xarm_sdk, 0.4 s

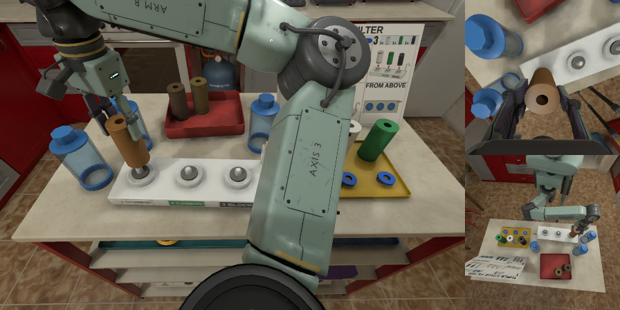R 509 308 187, 0 0 -100, -20 -98 0, 52. Base. Head 13 48. Camera 232 17 473, 65 15 -74, 22 -98 0
arm.set_servo_cartesian([508.9, 308.2, 186.8, 179.9, 0.1, -11.5])
arm.set_gripper_position(368)
base.move(0.0, 0.0, 0.0)
head.move(12.7, 48.0)

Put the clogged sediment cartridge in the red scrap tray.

arm.set_servo_cartesian([599.2, 305.2, 187.6, 180.0, 0.1, -10.2])
arm.set_gripper_position(297)
head.move(12.5, 47.9)
